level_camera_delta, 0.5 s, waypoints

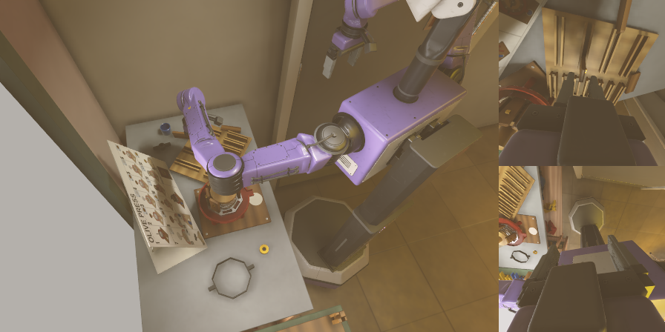R 295 653 761, 0 100 0, 83 0 55, 94. L -173 956 691, 1 100 -3, 38 3 93, 29. Base. Camera 1085, 2 86 52, 100 -2 0

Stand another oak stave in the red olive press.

R500500500 L501529501500500500500 B500500500
